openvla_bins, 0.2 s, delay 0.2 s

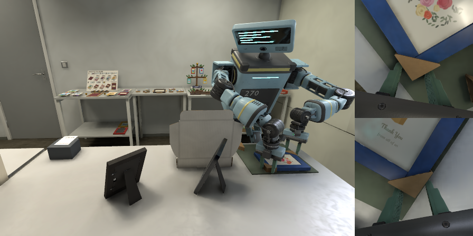R 423 235 886, 7 92 39, 71 23 -66, 40. L 624 186 1032, -6 96 26, -73 -22 65, 40. Base. Camera 536, 0 -95 -32

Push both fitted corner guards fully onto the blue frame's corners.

131 127 130 128 128 128 92 125 129 126 128 128 128 93 128 128 128
